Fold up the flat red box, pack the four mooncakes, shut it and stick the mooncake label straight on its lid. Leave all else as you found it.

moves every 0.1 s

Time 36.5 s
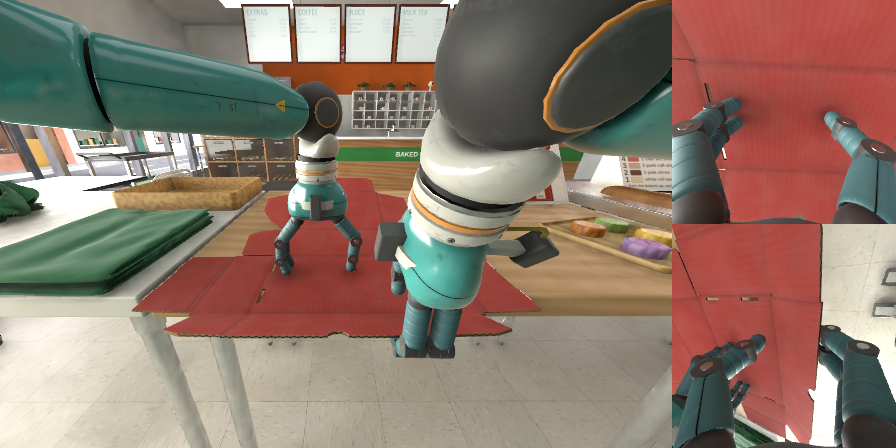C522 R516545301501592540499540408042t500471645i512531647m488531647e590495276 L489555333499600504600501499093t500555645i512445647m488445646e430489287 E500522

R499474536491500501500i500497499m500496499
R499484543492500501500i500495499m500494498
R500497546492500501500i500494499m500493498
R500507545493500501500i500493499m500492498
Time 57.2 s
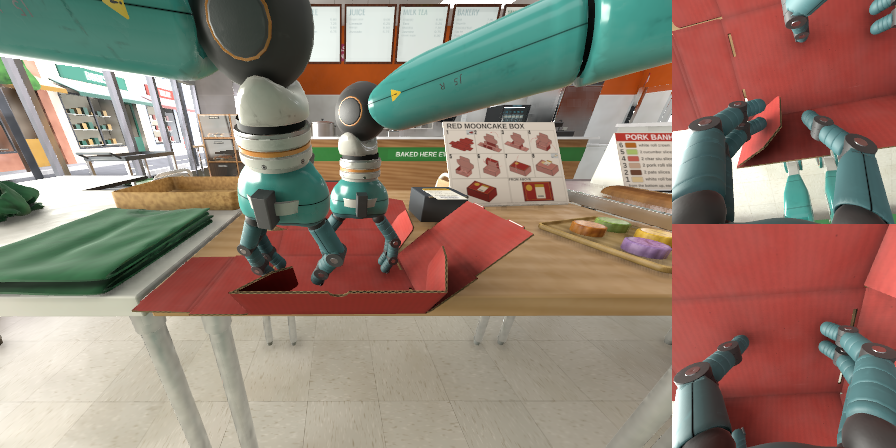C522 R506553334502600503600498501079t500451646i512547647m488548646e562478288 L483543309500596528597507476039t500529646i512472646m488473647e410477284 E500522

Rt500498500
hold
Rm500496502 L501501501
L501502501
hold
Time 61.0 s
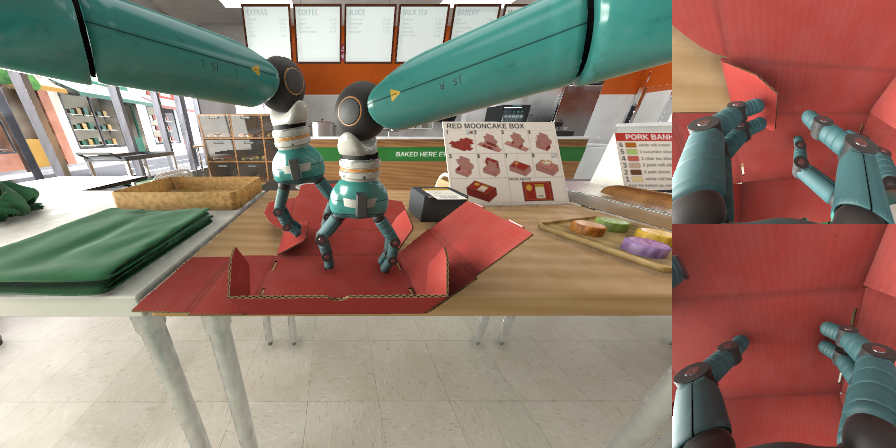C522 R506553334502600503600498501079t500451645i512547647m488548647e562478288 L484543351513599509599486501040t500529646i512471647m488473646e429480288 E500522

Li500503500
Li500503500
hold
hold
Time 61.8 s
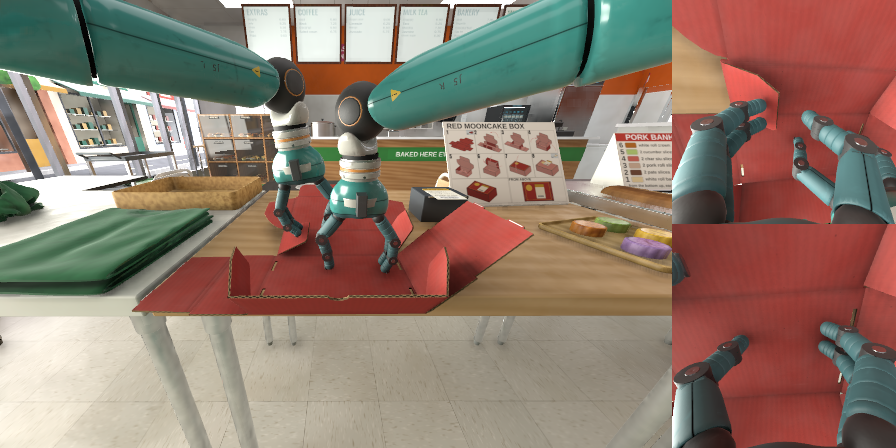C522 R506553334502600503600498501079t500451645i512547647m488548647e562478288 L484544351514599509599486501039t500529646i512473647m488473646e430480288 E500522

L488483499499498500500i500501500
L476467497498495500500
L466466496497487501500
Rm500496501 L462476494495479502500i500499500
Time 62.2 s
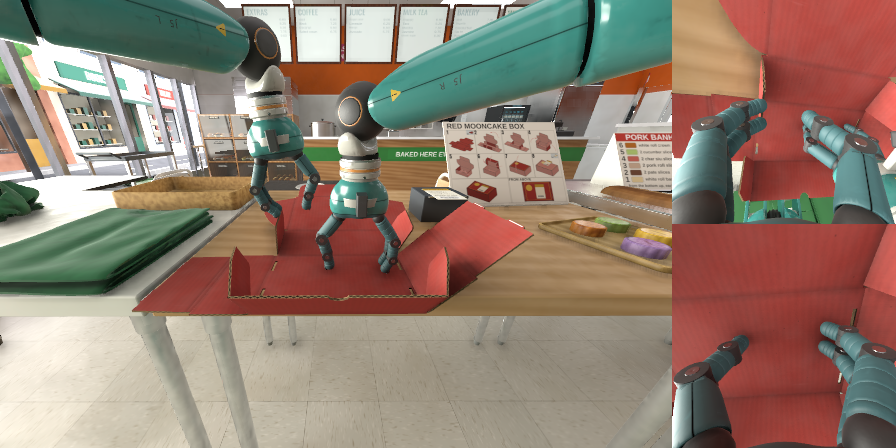C522 R506553335502600503600498501079t500451645i512547647m488548647e562478288 L473532349511599508598487515039t500529646i512474647m488473646e421474287 E500522

L460481494494476502500
L461484492494475501500
L467495482496471497500
L475509470499469492500
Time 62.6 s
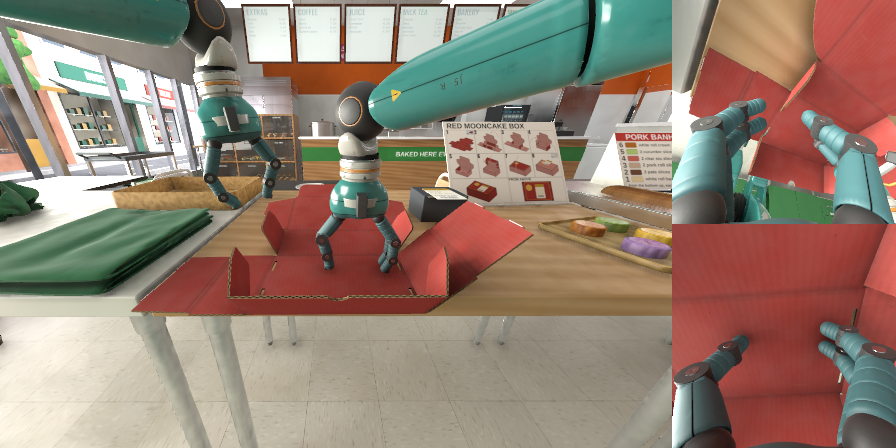C522 R506553334502600503600498501079t500451645i512547647m488548646e562478288 L457527342511599506583487554039t500529646i512473647m488473646e406470283 E500522

L477515463501467490500e443504470
L478515462501467490500
L480516461500467490500
Rt500499500 L480517461501467489500
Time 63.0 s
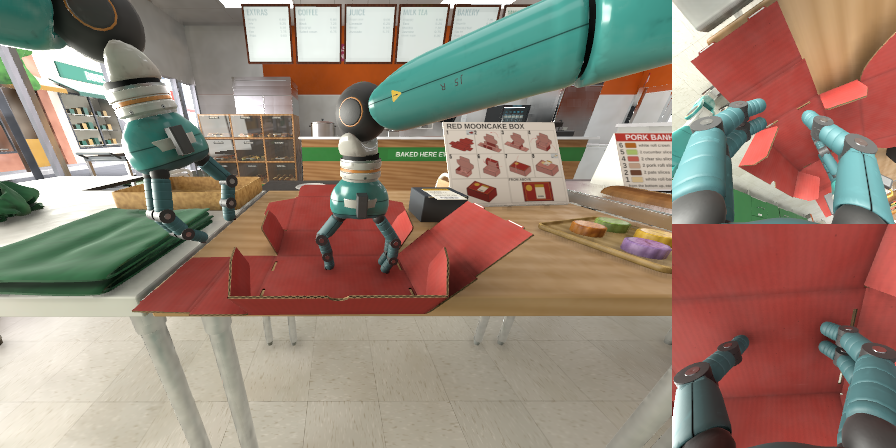C522 R506553334502600503600498501079t500452645i512548646m488548646e562478288 L448534325521596517545475586039t500529646i512473647m488473646e383472269 E500522

L479517461501466489500
L480517462501467490500
Rm500495502 L483521467504471492500
L487526473507476494500
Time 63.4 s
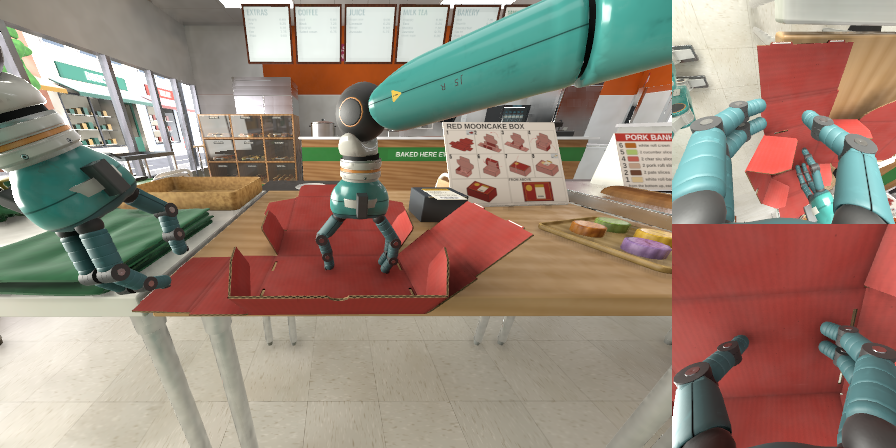C522 R506553335502600503600498501079t500451645i512548647m488548646e562478288 L440542310523592533498467594039t500529646i512472647m488473646e368472251 E500522

L493534483511485499500
L498540493515492504500
L501536503517496506500
L502526511516497507500
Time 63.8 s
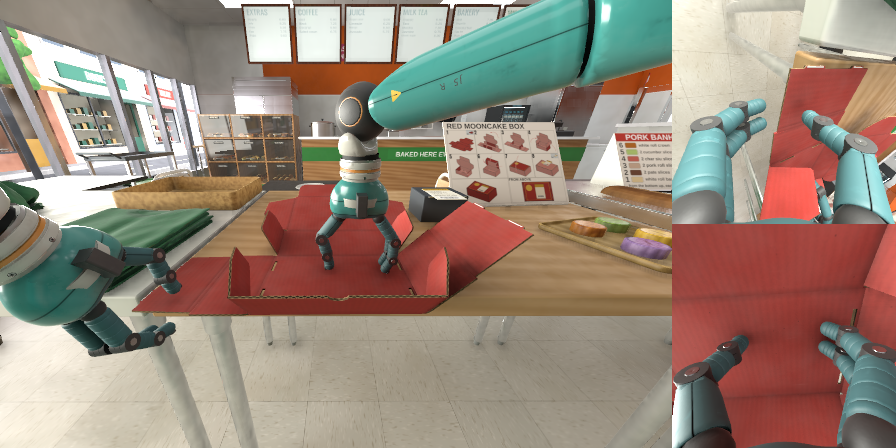C522 R506553334502600503600498501079t500451645i512548647m488548646e562478288 L439557308514583554490447584039t500529646i512472647m488473646e366484246 E500522

L502512521513498508500e511523511
L502498527510498509500e513512517
L503480520506499511500e512498520
L506466508502500514500
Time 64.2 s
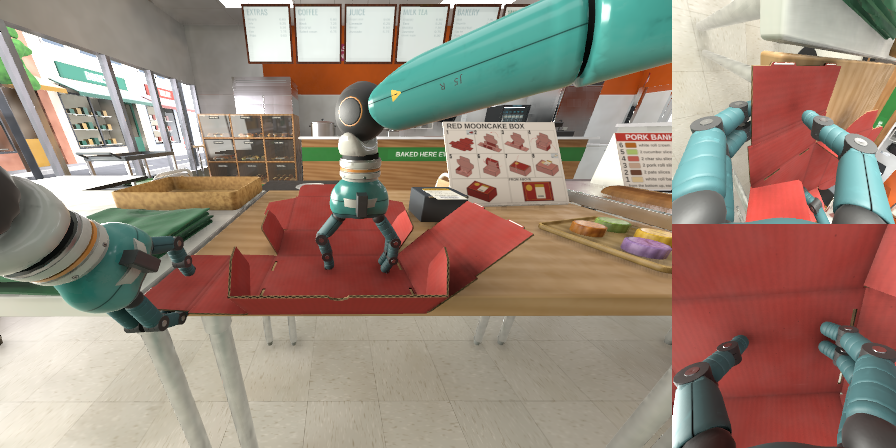C522 R506553334502600503600498501080t500451645i512548647m488548646e562478288 L440553316502577564497436577039t500529646i512472647m488472647e371489253 E500522

Rm500496502 L512459502500500518500
L519460501499500520500
L526464501500500519500m500501500
L531468500501500517500e546490541
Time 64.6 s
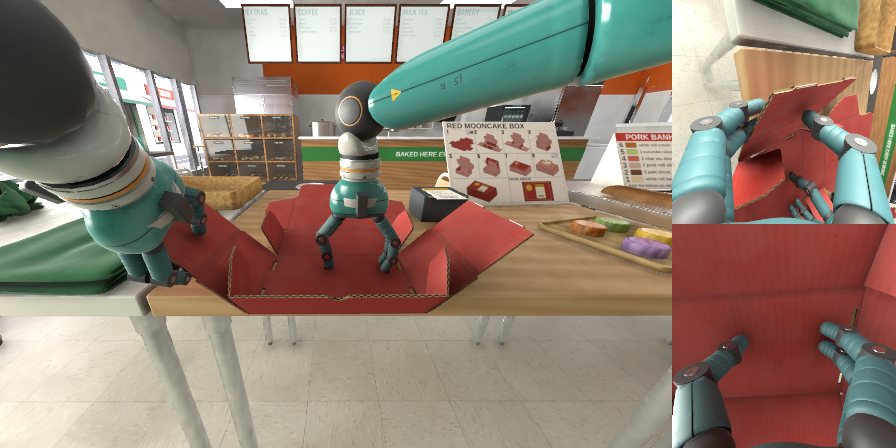C522 R506553334502600503600498501080t500451645i512548647m488548646e562478288 L448536316481573565515437576040t500529646i512472647m488471647e383486268 E500522

Rt500500501 L535475500501500517500e554483542
L539480501501501518500e564476541
Rt500501500m500495502 L541488501500501521500m500502499e572475536
L541492501499500523500m500503499e578476527
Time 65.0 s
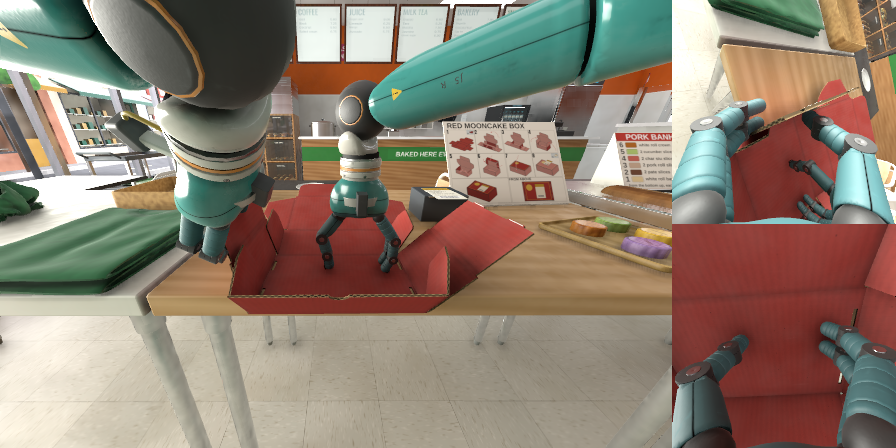C522 R506553334502600503600498501080t500451646i512548647m488548647e563477288 L464528316461564567535443574041t500529646i512472647m488469647e410477284 E500522

L539498500499499522500m500504499e579474518
L534502500499499520500m500506499e572475508
Rm500494502 L521502501500499512500e545485502
Lm500508499
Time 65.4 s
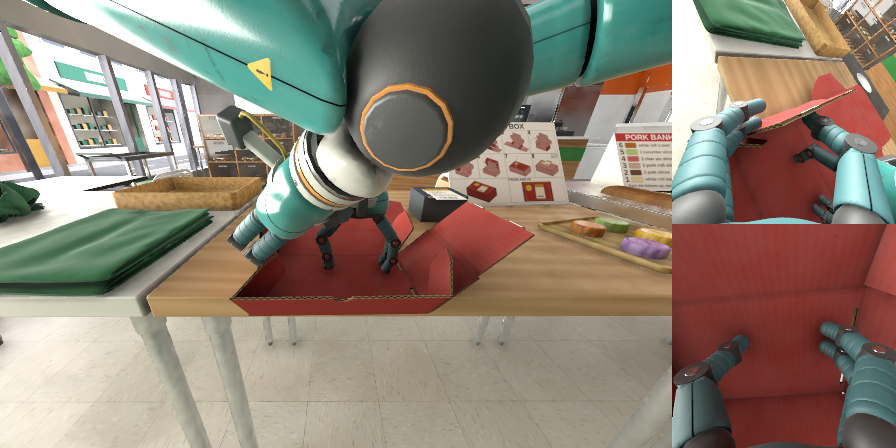C522 R506553334501600503600499501080t500452645i512548647m488549647e562478288 L474528316446551567548453574042t500529646i512472647m488467647e438468289 E500522

Lm500510498
Rm500493502 Lm500511498
Rt500499500 Lm500511498
L499500501499499497500m500512498
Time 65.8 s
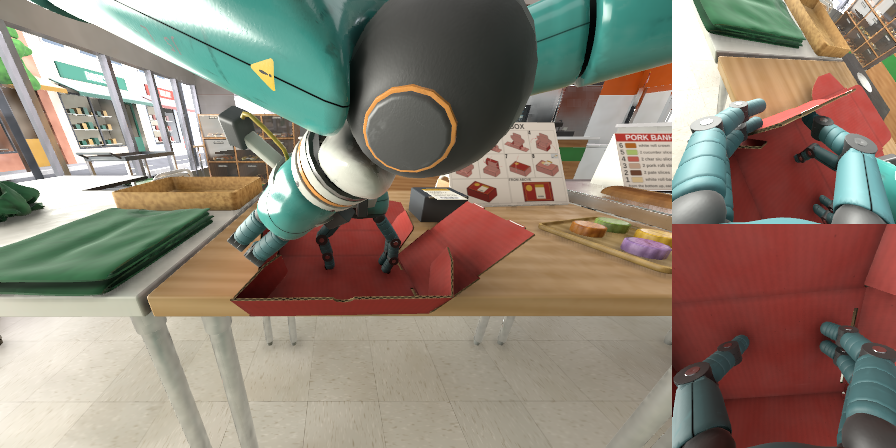C522 R506553334502600503600498501080t500452645i512548647m488549647e562478288 L474528316447552567548453574041t500529646i512472647m488468647e439467289 E500522

Rm500492501 L483500501497498488500m500512497e472482498
L466500498495496478500m500512497e444473494
L462502490491493475500m500511497e432481488
L466505481487492477500
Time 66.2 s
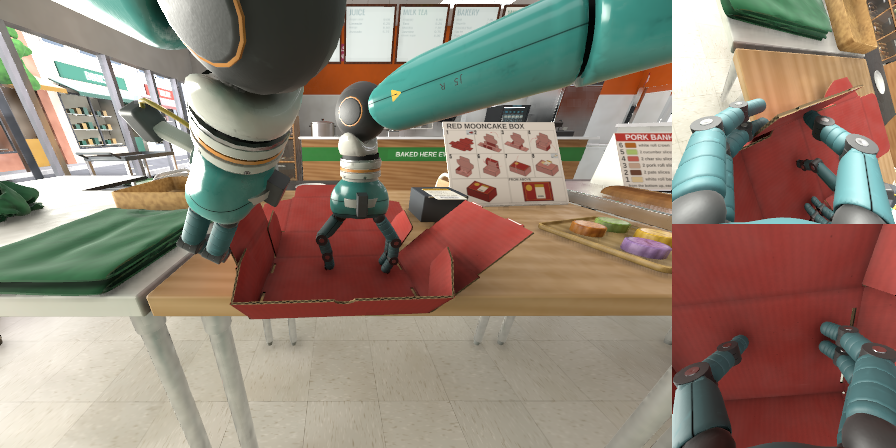C522 R506553334502600503600498501080t500451645i512548647m488548647e562478288 L462529312460571558529449581039t500531646i512472647m488477645e420460286 E500522

L475503478484496482500m500505499
L482500480483502486500m500503499
Rm500493502 L490491489484512491500t500497499m500501500
Rt500501500 L495482498486522495500m500499500
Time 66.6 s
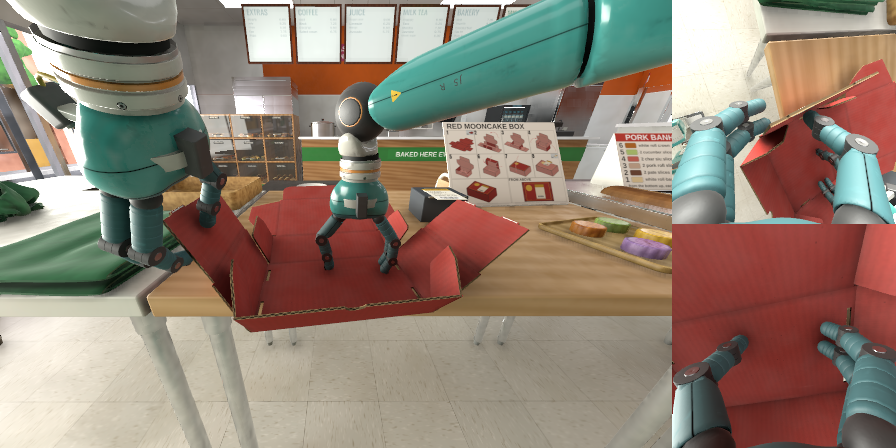C522 R506553334502600503600498500079t500451645i512548647m488546646e562478288 L455527305479588542530465589037t500529645i512472647m488478645e398457278 E500522

L498477504488528496500t500497499
Rm500495502 L499479506489529497500t500499500m500498501
L500483511491528500500t500500501m500497501
L502488517495528503500m500497501e494492493
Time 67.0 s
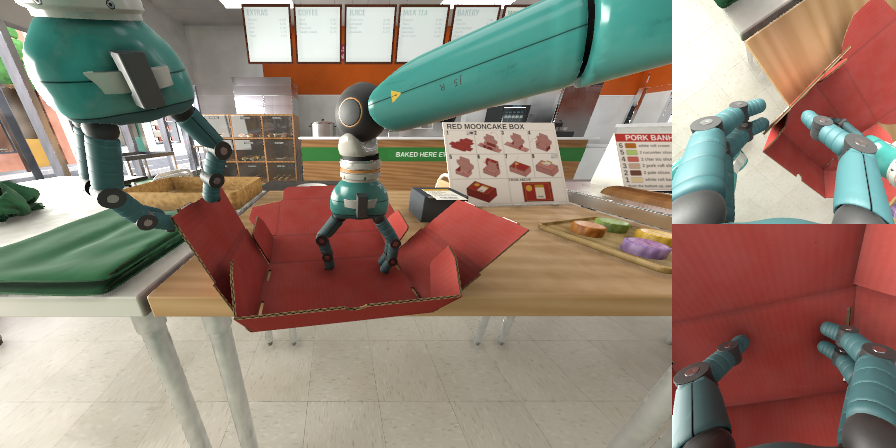C522 R506553334502600503600498500078t500452645i512548647m488546646e562478288 L456519308497594534564476573037t500528645i512472647m488475646e387451269 E500522

Rm500496502 L505494525500529507500t500501500m500497500e504495502
L506499532504529511500m500498500
Rt500499500 L507501535506528512500m500498500
L506501534507528512500
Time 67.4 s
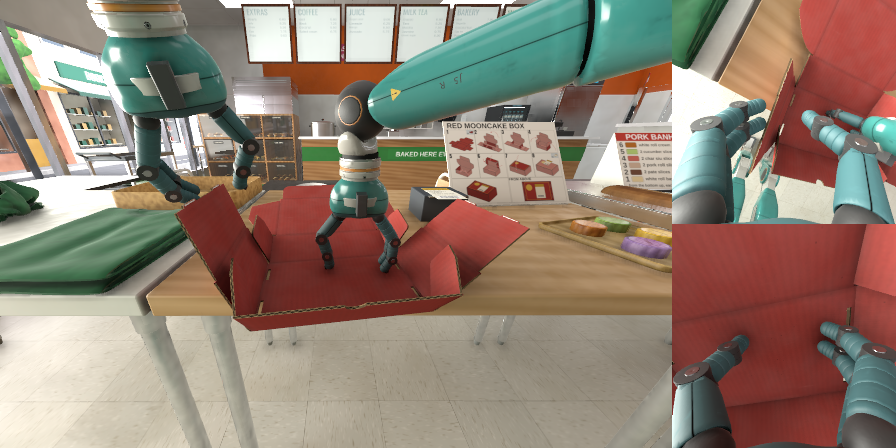C522 R506553334502600503600498500078t500452645i512548647m488546646e562477288 L458517321498592540591485538040t500529645i512472647m488472646e390450271 E500522

Rm500497502 L506502533507528512500
L506504534508525511500
L506513534512517509500
Rm500497502 L506524534516509506500
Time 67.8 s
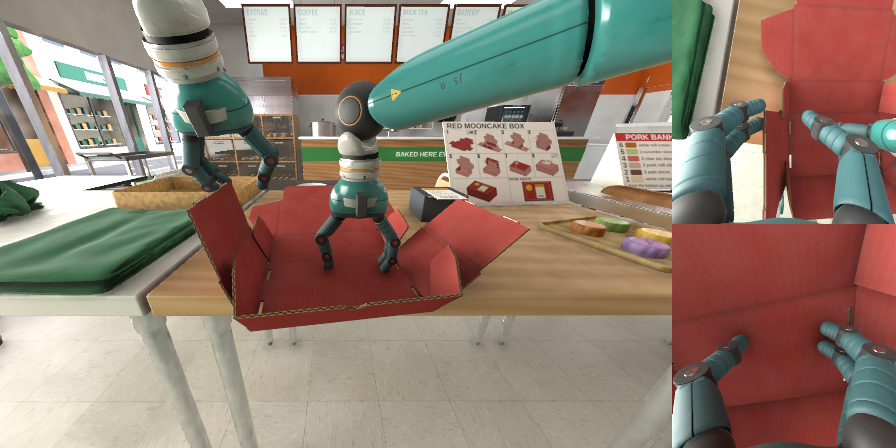C522 R506553334502600503600498500079t500451645i512548647m488547646e562477288 L461521335499584554600497506040t500529645i512472647m488471646e394453275 E500522

L506529534518505504500m500501500e511521511
Rm500498502 L506528532517504503500
L504517520511503502500
hold
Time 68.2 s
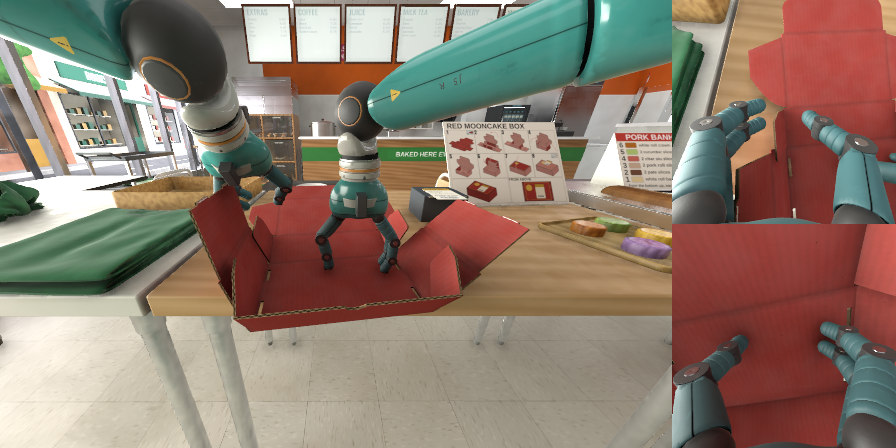C522 R506553334502600503600498500079t500451645i512548647m488547647e562478288 L463529346499572569600501500040t500529645i512472647m488472646e399462279 E500522

hold
Rm500498502
L500501501500499499500
L498496504500496499500
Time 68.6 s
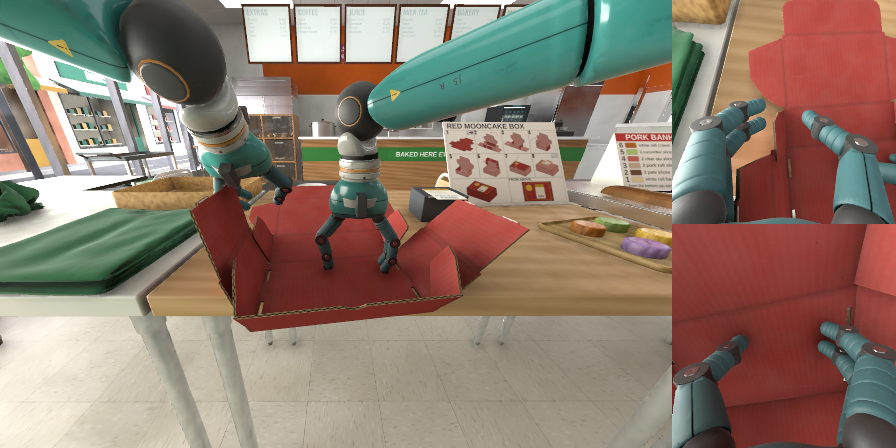C522 R506553334502600503600498500079t500451645i512548647m488547647e562478288 L463529346499572569600500502040t500529645i512472647m488472646e398462279 E500522

Rm500499502 L495491506500493500500
L495488507500492500500
L495489507500492500500
L497494505500495500500
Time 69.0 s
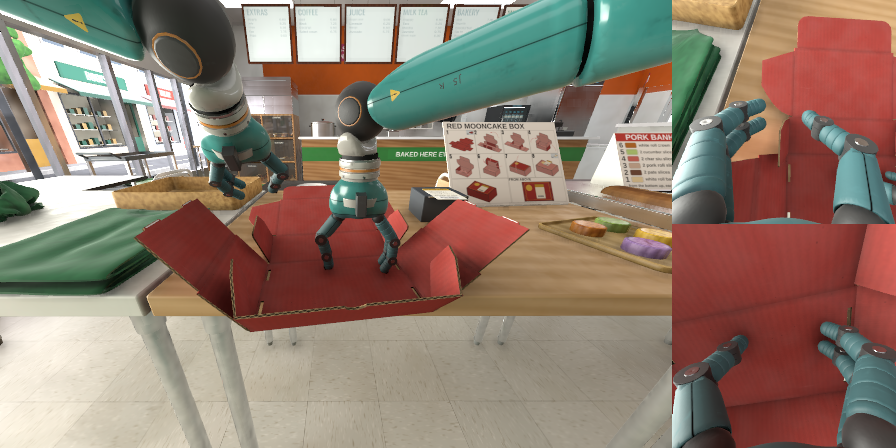C522 R506553334502600503600498500079t500451645i512548647m488547647e562478288 L460524349492572569599499513040t500529645i512472647m488472646e400460279 E500522

hold
hold
hold
Rm500499502 L503515490501500500500
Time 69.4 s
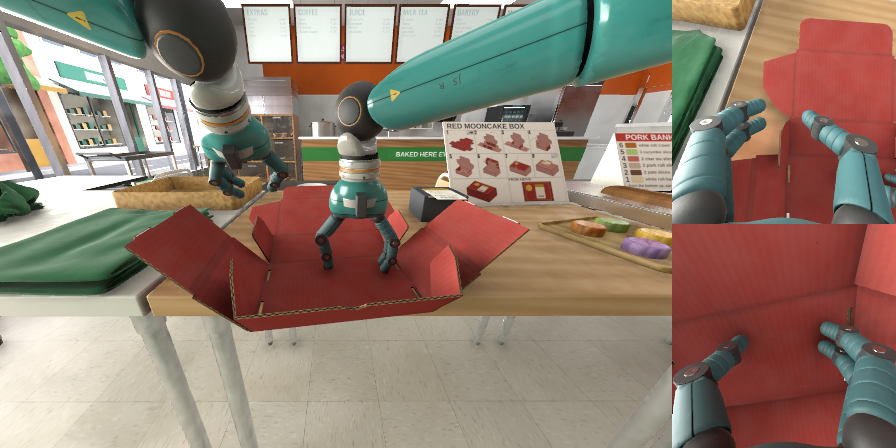C522 R506553334502600503600498500079t500451645i512548647m488547647e562478288 L460525348491572569599499513040t500529645i512472647m488472646e400460279 E500522

L507529480502500501500
L507535481503500501500
Rm500500501 L506533489503500501500
L504532498503500500500
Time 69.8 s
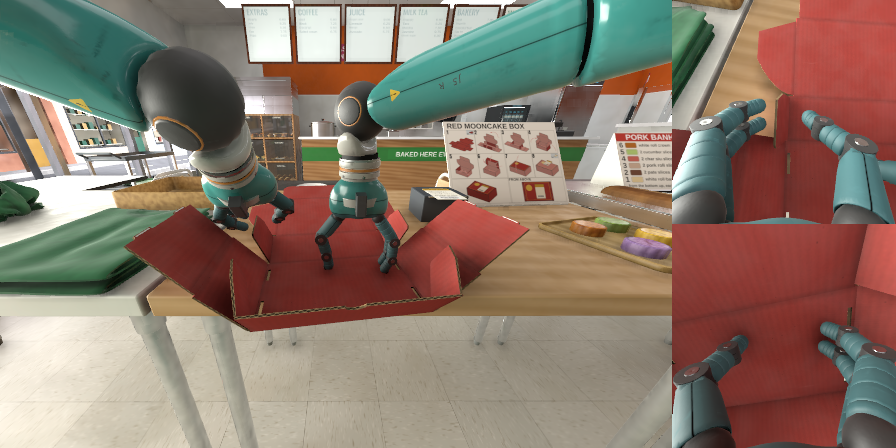C522 R506553334502600503600498500079t500451645i512548647m488547646e562478288 L463539341490569572599500513040t500529645i512472647m488472646e402468281 E500522

L502529505503500500500e508518504
Rm500500502 L501518505
Rt500501500
hold
hold
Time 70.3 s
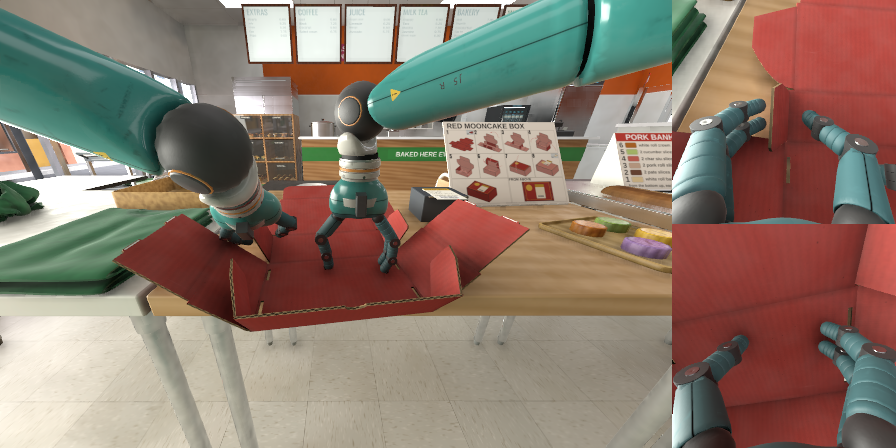C522 R506553334502600503600498500079t500452645i512548647m488548646e562478288 L463545342491567574599500513040t500529645i512472647m488472646e404473282 E500522

hold
Lt500496500i500504500m500504500
Li500505500m500505500
Lt500496500i500505500
Lt500496500i500505500m500505500
Lt500496500i500505500m500505500
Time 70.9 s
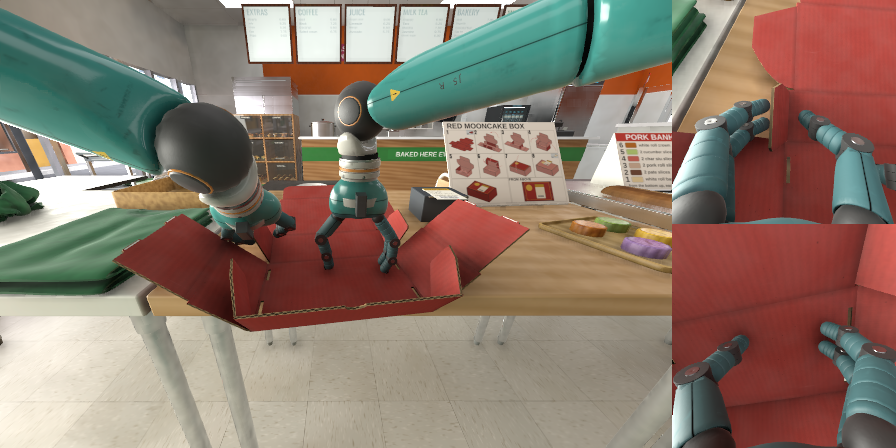C522 R506553334502600503600498500079t500452645i512548647m488548646e562478288 L463545342491567574599500513030t500524645i512477647m488477646e404473282 E500522

Lt500496500i500505500m500505500
Lt500496500i500505500m500505500
Lt500496500i500505500m500505500
Lt500496500i500505500m500505500
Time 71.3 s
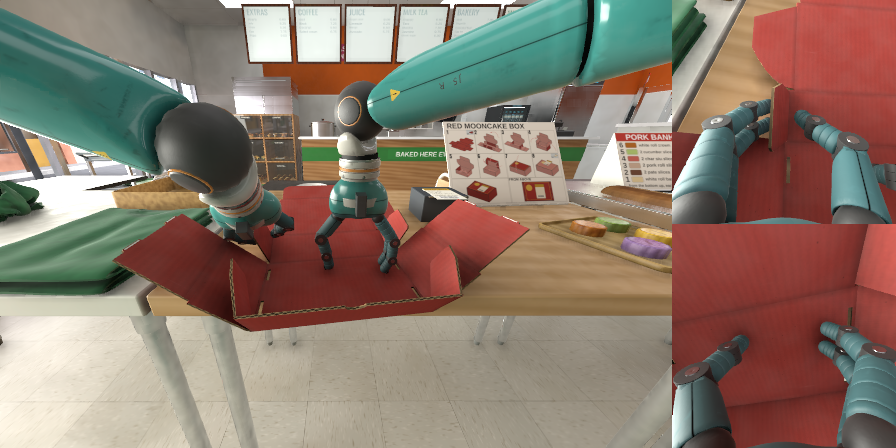C522 R506553334502600503600498500079t500452645i512548647m488548646e562478288 L463545342491567574599500513019t500520645i512483647m488483646e404473282 E500522

Lt500496500i500505500m500505500
Lt500496500i500505500m500505500
Rm500500502 Lt500496500i500506500m500505500
Lt500496500i500506500m500505500
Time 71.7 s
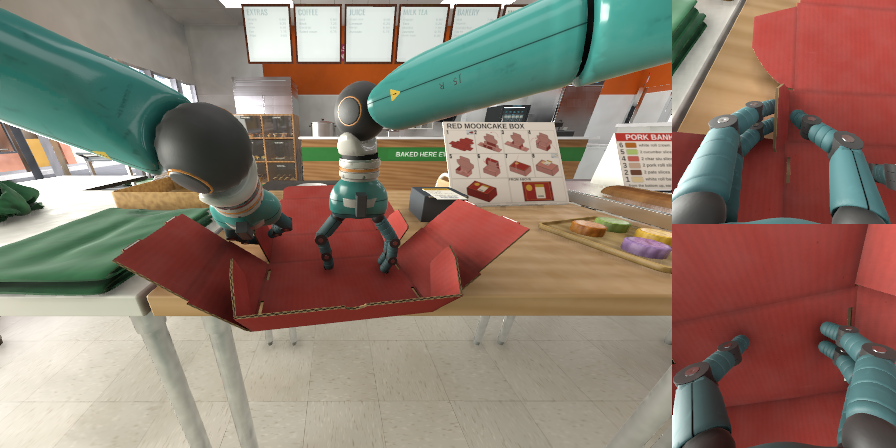C522 R506553334502600503600498500079t500452645i512548647m488548646e562478288 L463545342491567574599500513009t500515645i512488647m488489647e404473282 E500522

Lt500496500i500506500m500505500
Lt500496500i500506499m500505500
Lt500496500m500505500
Lt500499500i500502499m500501500
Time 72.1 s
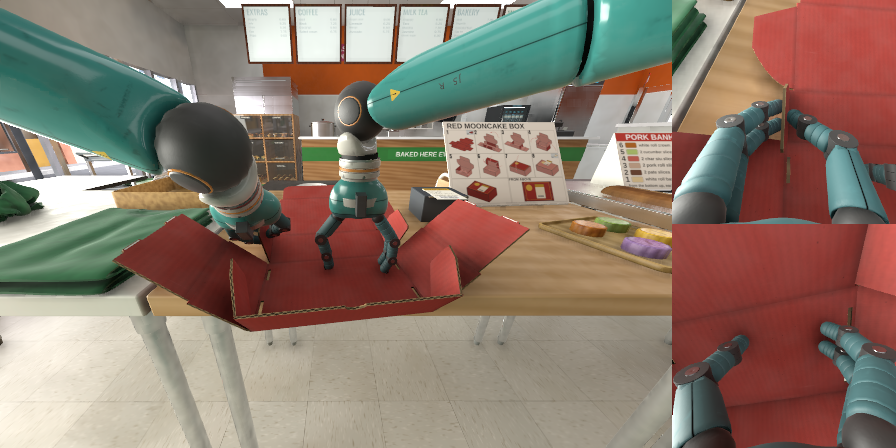C522 R506553334502600503600498500079t500452645i512548647m488548646e562478288 L463545342491567574599500513001t500511646i512493647m488494647e404473282 E500522

Lt500497498i500504498m500502498
Lt500494496i500506497m500504497
Lt500492496i500507497m500505497
hold
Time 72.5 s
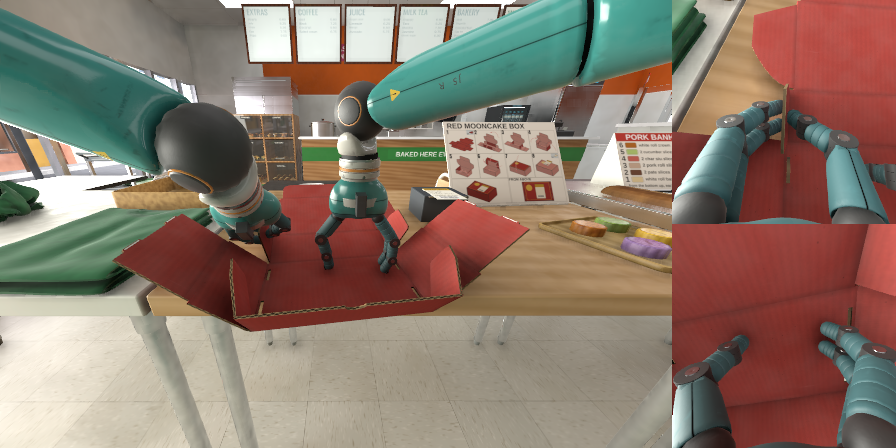C522 R506553334502600503600498500079t500452645i512548647m488548646e562478288 L463545342491567574599500513000t500511645i512494646m488495646e404473282 E500522

R502506500501499503500t500495500i500504500m500505502
R503486497501495503500t500493500i500507500m500509502
R504465493500490503500i500506500m500510501
R504456488499483504500m500505499
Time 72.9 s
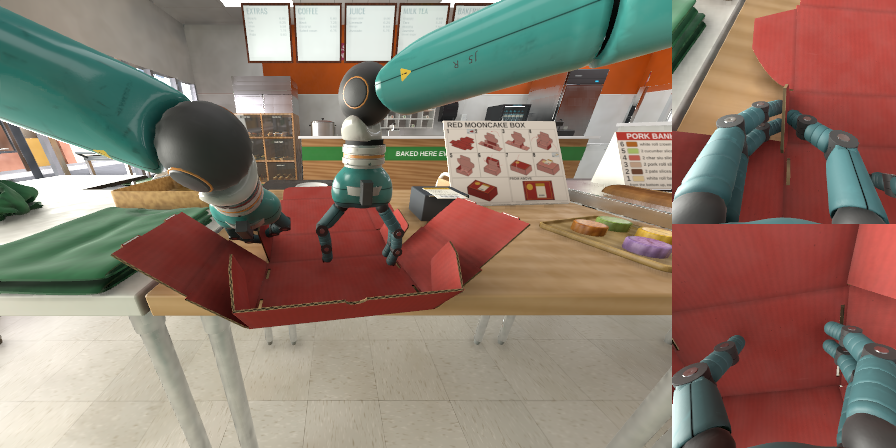C522 R506545333500600503600500508091t500446645i512553647m488555648e566473287 L463544342491567574599500513000t500510644i512494646m488495646e404473282 E500522

R504466482497476504500m500500498
R506480478496470504500
R507488475495466504500m500499499
R508493474494465505500
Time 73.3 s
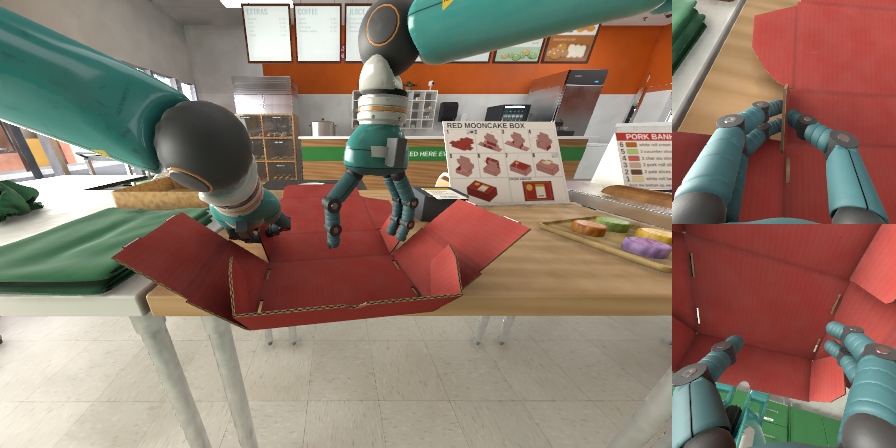C522 R509535323495600497587506548092t500445645i512554647m488555647e575468286 L463544342491567574599500513000t500510644i512494646m488495646e404473282 E500522

R507492474494464505500
R507493473494464505500
R507493473494464505500e510499497
R507496475494465505500e507500497 L500502500
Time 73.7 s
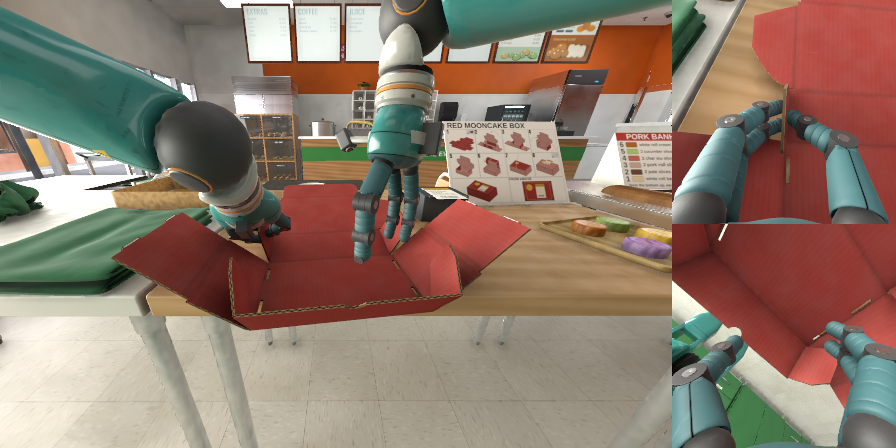C522 R512531311492599485549517585092t500445645i512554647m488554647e582468284 L463544342491567574599500513000t500510644i512494646m488495646e404473282 E500522

R506502478495467504500
R506524487497474502500
R506546494498482500500
R503545499
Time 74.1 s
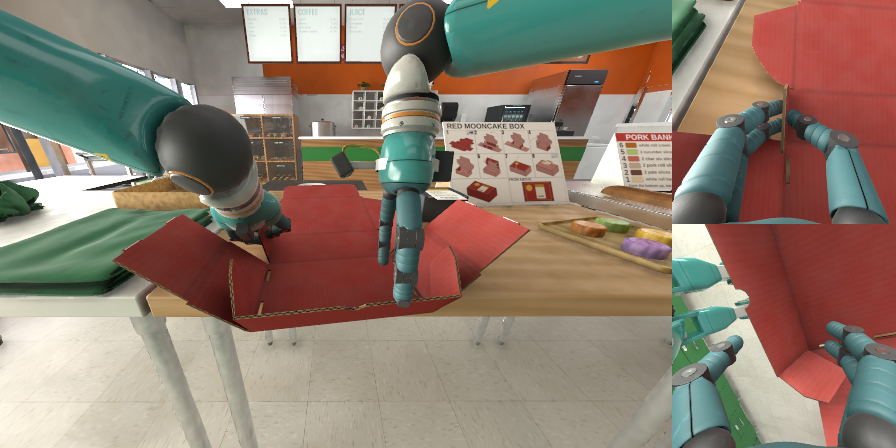C522 R515540305497597477512523597092t500445645i512554647m488554647e582475283 L463545342491567574599500513000t500510644i512494646m488495646e404473282 E500522

R499532500500502500500
R494516503500514500500 L500500501
R492506505500521500500 L500501504
R493501512500516500500 L501501514500502500500
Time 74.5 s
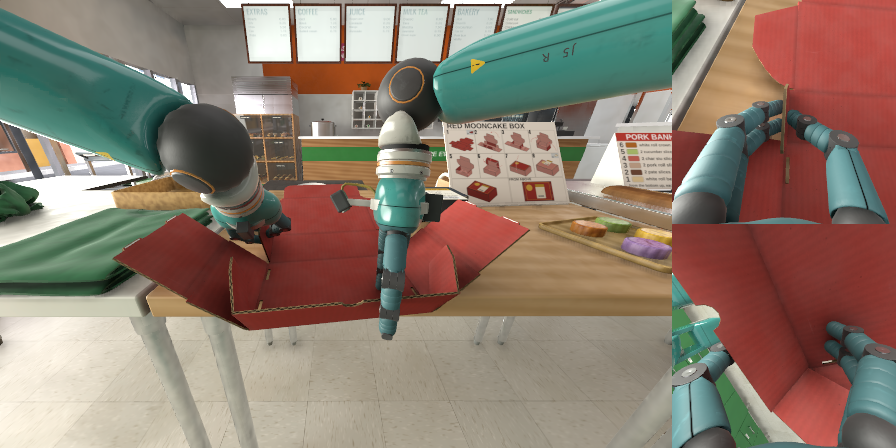C522 R513549306493597478527523593092t500445645i512554647m488554647e581480283 L463545343491567574599500513000t500510644i512494646m488495646e404473282 E500522

R495500520500509500500 L502501524500504500500
R496500524500505500500 L503501530500504500500
R497501525500504500500 L503501531500504500500
R498501524500504500500 L503500530500505500500
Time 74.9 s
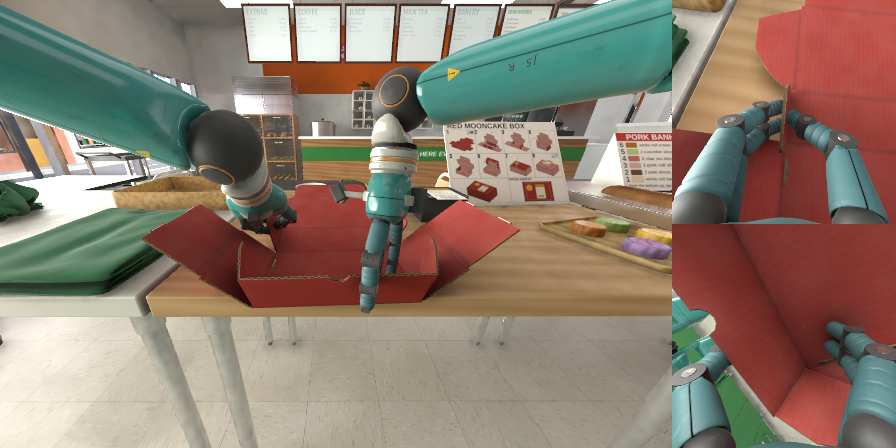C522 R511549316491597478537524590093t500444645i512554647m488554647e576480285 L464545355495567574600500507000t500510644i512494646m488495646e407474283 E500522

R497500523501504500500 L503500529500505500500
R497500524501504500500 L503501529500504500500
R497502522500504500500 L502501527500504500500
R498507513 L501500517
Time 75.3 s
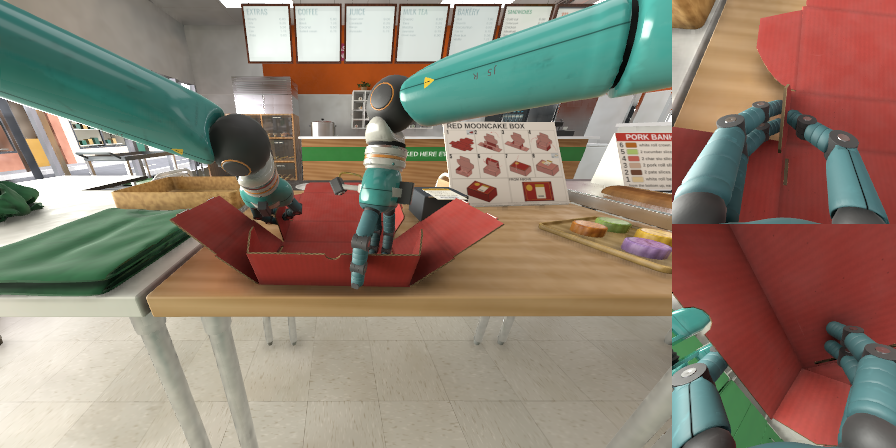C522 R510549325490597479542524588093t500444645i512554647m488554647e569481286 L466545367499567574600500501000t500510644i512494646m488495646e411475284 E500522

R500510505 L500500506
R501508500
L500501500
Ri500502500
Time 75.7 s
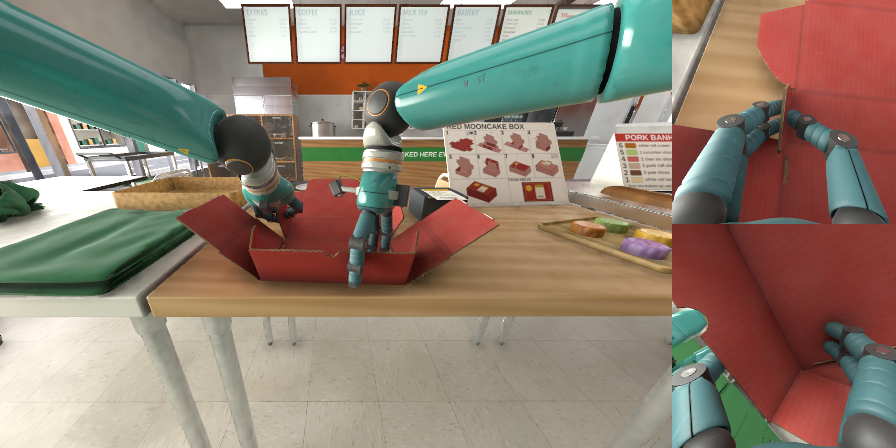C522 R509550327490598480543522588091t500444645i512553646m488553646e568482287 L466545369500567574600500500000t500510644i512494646m488495646e412475285 E500522

Ri500503500
Rm500502501
Rm500503501
R499506500498503501500i500504500 L501499496501502500500
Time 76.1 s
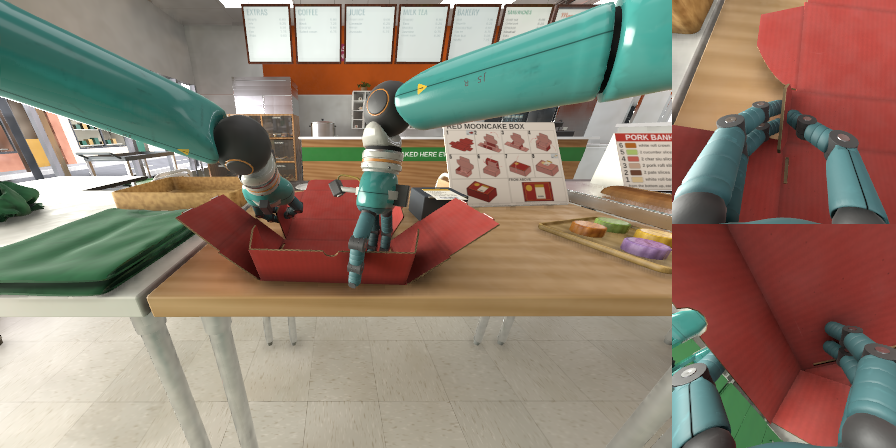C522 R509550327490598481543521588091t500444645i512552646m488553646e568482287 L466545369500567574600500500000t500510644i512494646m488495646e412475285 E500522

R496506501498508501500 L501497487502505500500e488494497
R494506502498512501500i500505500 L501498480503505500500
R493506502498513501500m500504501 L502500478503503500500
R492506502498513502500t500501500 L501503478503501500500
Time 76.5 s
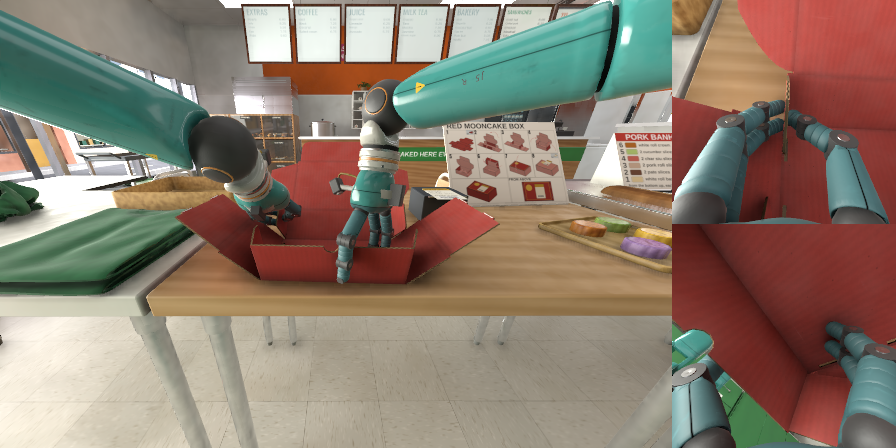C522 R507550328488598483558521579093t500444645i512554647m488555646e567481287 L467544361504563577600500494000t500510645i512494646m488494646e406474283 E500522

R492506503498514502500 L500507479503500500500
R494507503498515502500t500501501m500501501 L500510482502499500500
R495507504498516502500 L501513486501499500500
R495507504498517502500i500502500m500499501 L501514491500498500500
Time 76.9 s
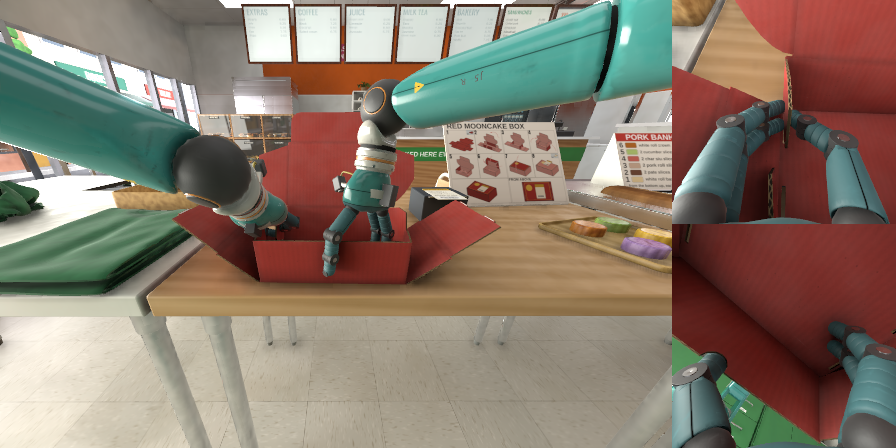C522 R504550331484598487574521564096t500444646i512556647m488558646e567482287 L466548354503561579600500496000t500510645i512494646m488494646e404478282 E500522

R495507504498517502500t500502500i500500501 L501514495500497500500
R496507503497514502500t500508500i500494501m500492501 L501513497500497500500
Rt500517500i500487501m500485502 L501514497499497500500i500507497m500504499
Rt500526498i500479500m500478501 L501512497499497500500
